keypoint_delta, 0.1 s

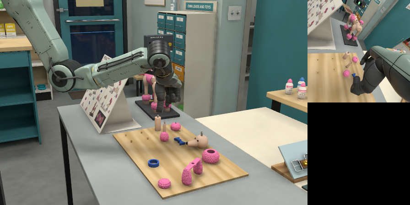R 42 398 1110, 0 100 0, 35 0 94, 29, tips 22 23 128, 22 90 130, 8 53 90, -13 49 80. Camera 1327, 0 32 95, 100 0 0

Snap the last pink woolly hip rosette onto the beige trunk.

R499516440492500497509501499t500499500i500500500m500500500r500499499
